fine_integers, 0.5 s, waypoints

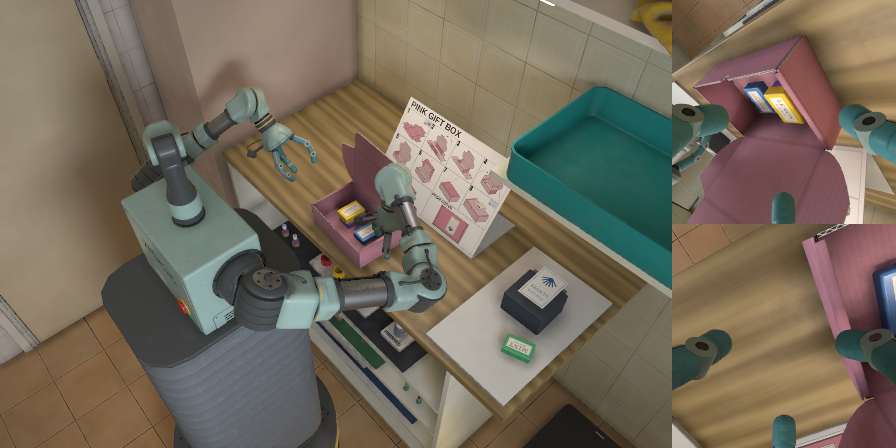R 499 -104 918, 0 0 -100, 82 57 0, 78, tips 0 -47 146, 40 23 147, -40 24 146. L 456 252 967, 17 -65 -74, 6 76 -65, 82, tips 0 49 146, 42 -24 146, -42 -25 147. Base. Camera -220 -846 2191, 38 53 -76, 78 -63 -5
49879,-10397,91844,14638,27785,75,7771,0,-4712,14650,4043,2323,14661,-4046,2355,14640,45608,25166,96658,-17,27689,-10306,8180,0,4902,14636,4240,-2447,14628,-4203,-2467,14665,0,0,0

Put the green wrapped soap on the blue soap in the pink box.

52580,-30776,90461,4950,31088,26,7828,0,-4737,14652,4072,2346,14664,-4076,2377,14643,45618,25124,96683,-15,27691,-10299,8127,0,4926,14638,4246,-2427,14623,-4192,-2455,14677,0,11,1
